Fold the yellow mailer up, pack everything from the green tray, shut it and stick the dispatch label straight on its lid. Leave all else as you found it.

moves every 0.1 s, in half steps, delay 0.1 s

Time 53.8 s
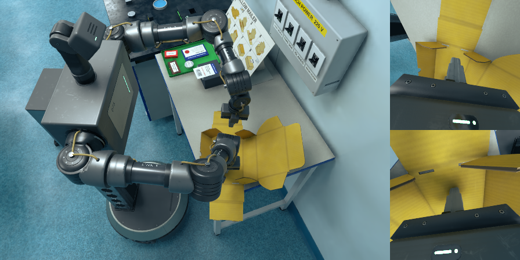C559 R516809383500600508400500504000e497704333 L524779425489599500599511494000e509688477

hold
L514510498500500503540
L521514499498500504540
L526516498500500506540e501498483
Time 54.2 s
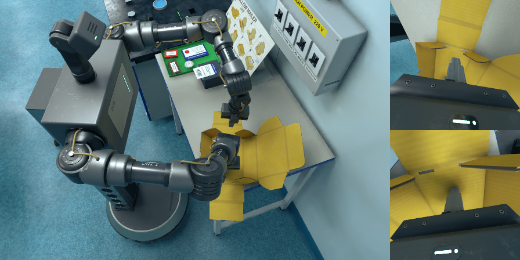C559 R516809383500600508400500504000e497704333 L524780425489599501599511493000e509688476

L527514500501500504540e500494476
L527512497501500504540e500496476
L526514498501500504540
L527514497501500504540
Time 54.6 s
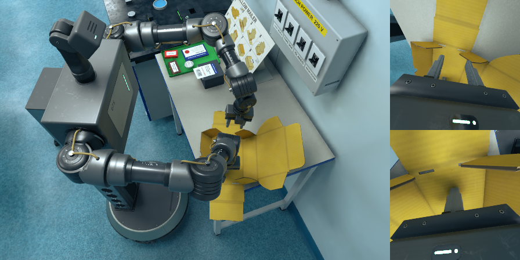C559 R516809383500600508400500504000e497704333 L528782425486599501599514493058e509688472

L526516498501500504538
L524518500498500504500
L521522499
L514530501500500503500
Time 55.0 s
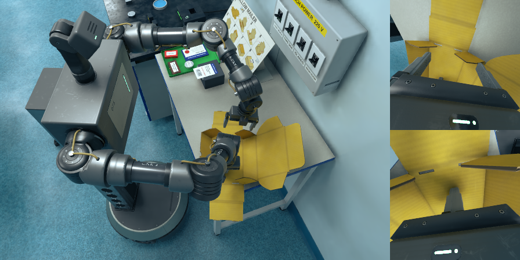C559 R516809383500600508400500504000e497704333 L532784425483599501598517493110e509690467

L504534499
L492524500
L479508501
L467506503
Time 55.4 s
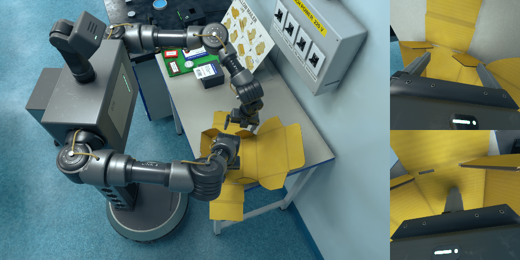C559 R516809383500600508400500504000e497704333 L532788424483599501598517493110e509693467

L463508504
L463512504
L466516504
L473522503500500500500
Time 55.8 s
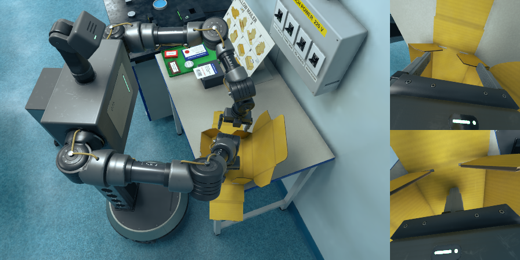C559 R516809383501600508400500504000e497704333 L524787425485599501599515493110e509692472

L480526502500500494500
L490530501499500493500
L499532501500500497500
L503532500500500500500
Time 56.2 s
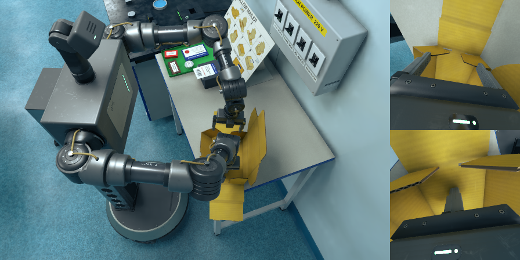C559 R516809383501600508400501504000e497704333 L519789425490600500599510493110e509693476

L504532502
hold
hold
R507500499503500503540
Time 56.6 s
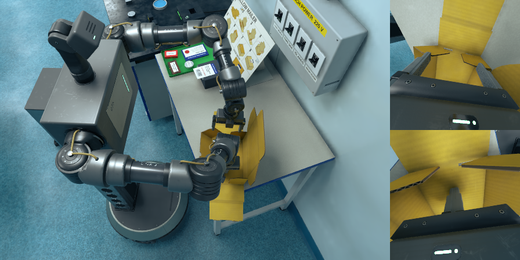C559 R516809383501600508400501504000e497704333 L519789425489599500599511493109e509693476

R507464496503500503540
R510422496503502500540 L504532502
R507394496501502499540e497416476
R506392492501500499531
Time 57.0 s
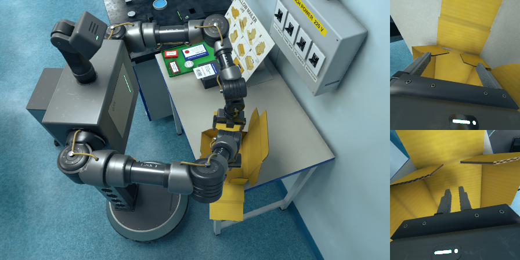C559 R517796382501600509400501505034e497694329 L520789425490600500599509493109e509693477

R506402483501496499500
R504436463505482493500
R504466445508468488500
R500490424511456485500
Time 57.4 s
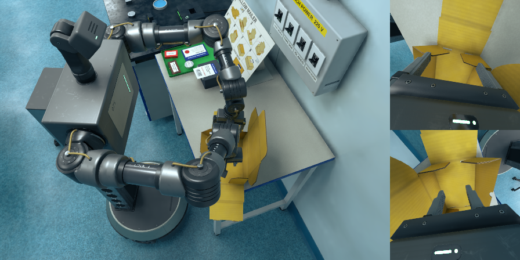C559 R517781378504599511400505497050e494683322 L519789425490599500599510493109e509693476

R498496412512448481500 L501532501501500499500
R497500408512444478500e442496374
R495502409514444477500e432500378
R497506411514444477500
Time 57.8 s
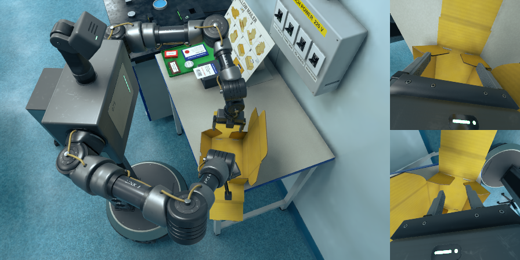C559 R516779360513597522410521462050e485681300 L520789425490600500599510493109e509693476

R496514416512446475500
R498522421514448471500e414550397 L501532504
R499530425514448468500e408560403
R502538425516450467500e411558418
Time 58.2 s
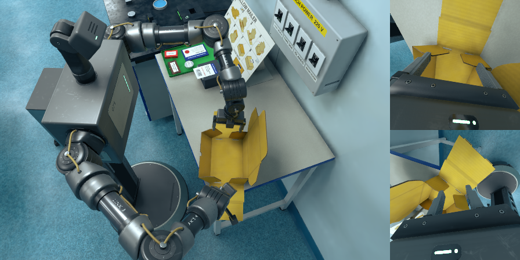C559 R514782343520590538435541436050e469686277 L520789425490600500599510493109e509693476

R502542428516450464500e421550437
R500542432516452464500e428550452
R500546435517452465500e439558463 Le502514496
R501562439524462470500e457564480
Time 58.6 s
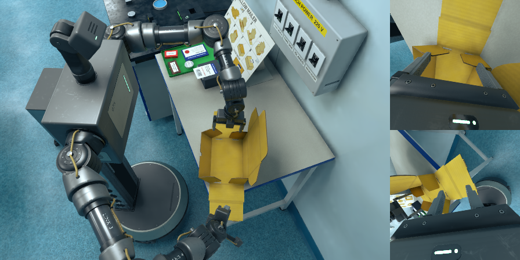C559 R512791326525578558478563425050e449701262 L520789425490600500599510493109e509692476

R502578449529472476500
R503594465532484484500
R505598485533494491500
R504594502530500497500
